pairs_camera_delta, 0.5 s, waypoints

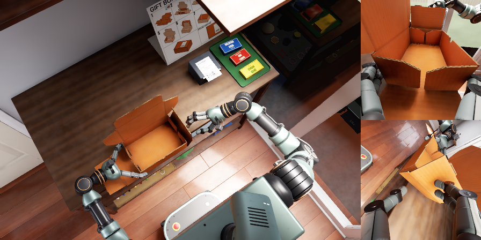R 59 33 1196, -79 44 42, -61 -52 -60, 56, tips 0 -37 146, 12 35 146, -12 36 147. L -199 158 1207, 77 -43 48, 60 75 -29, 126, tips 0 92 134, 12 -83 140, -12 -81 142. Base. Camera 2089, 1 -34 -94

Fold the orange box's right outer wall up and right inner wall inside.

R: position x=-39 y=-2 z=-2 rotation rx=+15.7 ry=-5.7 rz=-12.8 grip=+1 thumb thumb_x=+0 thumb_y=+0 thumb_z=+0 index index_x=+0 index_y=+1 index_z=+0 middle middle_x=+0 middle_y=+0 middle_z=+0 | L: position x=+1 y=+0 z=+2 rotation rx=+0.0 ry=-0.1 rz=-0.2 thumb thumb_x=+0 thumb_y=+0 thumb_z=+0 index index_x=+0 index_y=+0 index_z=+0 middle middle_x=+0 middle_y=+2 middle_z=+1 | base forward=+0 left=+0 turn_left=+0.0
